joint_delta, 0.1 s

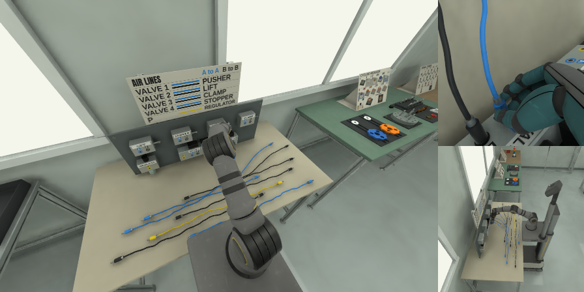R joints -6 55 -32 77 -122 -50 27, 596 -111 83, 42 -41 -81, -4 88 -47, 8, tips 15 32 104, 22 53 106, 5 51 105. Torso joints 586. Base. Camera 12 127 760, 64 -28 -72, -40 -92 0

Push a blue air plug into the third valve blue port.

R492494497513503513509492t501527486i496483494m500486493 B500500500
